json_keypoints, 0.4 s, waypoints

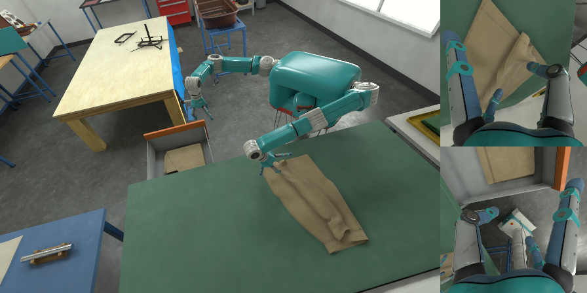R 509 -419 408, 0 0 -100, -100 0 0, 66, tips 0 -40 123, 92 0 112, 0 40 123, -96 0 109. L 489 101 312, -49 33 -81, -56 -83 0, 60, tips 0 37 123, 93 0 111, 0 -37 123, -94 0 110. Base. Camera 1047 378 1190, -41 -51 -76, -68 72 -12
{"right": {"points": [508.5, -419.3, 527.9, 552.0, -418.7, 408.0, 465.6, -419.1, 407.8], "thumb": [0.0, -40.0, 123.0], "index": [92.3, 0.0, 112.0], "middle": [0.0, 39.8, 122.6], "ring": [-95.9, 0.0, 108.8]}, "left": {"points": [547.3, 61.6, 409.5, 466.2, 67.7, 312.6, 511.3, 134.1, 312.3], "thumb": [0.0, 37.0, 123.1], "index": [93.4, 0.0, 111.1], "middle": [0.0, -36.7, 123.2], "ring": [-94.1, 0.0, 110.5]}, "base": [0.0, 0.0, 0.000]}

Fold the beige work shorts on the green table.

{"right": {"points": [508.4, -419.0, 528.3, 552.0, -418.9, 408.4, 465.7, -418.5, 408.1], "thumb": [0.0, -40.6, 122.5], "index": [96.1, 0.0, 107.7], "middle": [0.0, 39.7, 122.7], "ring": [-96.2, 0.0, 108.5]}, "left": {"points": [534.5, 85.0, 449.8, 471.0, 77.0, 340.7, 510.5, 146.8, 342.0], "thumb": [0.0, 36.8, 123.1], "index": [96.8, 0.0, 107.7], "middle": [0.0, -36.5, 123.1], "ring": [-97.0, 0.0, 107.6]}, "base": [1.2, 0.0, 0.001]}
